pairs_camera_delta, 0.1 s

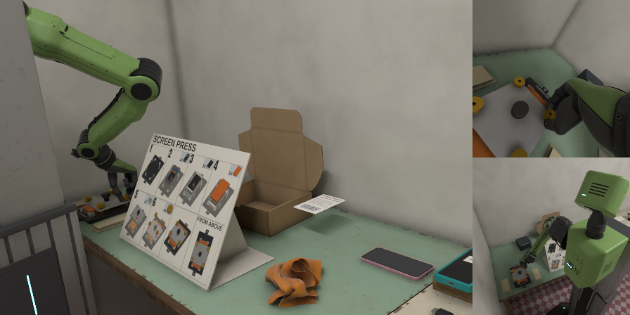R -351 121 1538, 10 97 24, 59 -25 77, 16, tips 15 33 123, 23 65 125, 5 63 124, -10 41 63. Base. Camera 528, -10 -96 -26

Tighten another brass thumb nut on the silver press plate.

position x=+0 y=+0 z=+0 rotation rx=+0.7 ry=+1.9 rz=+0.3 grip=-15 thumb thumb_x=+3 thumb_y=+27 thumb_z=-11 index index_x=-2 index_y=-11 index_z=-4 middle middle_x=+0 middle_y=-13 middle_z=-5 ring ring_x=+0 ring_y=+0 ring_z=-2 | base forward=+0 left=+0 turn_left=+0.0
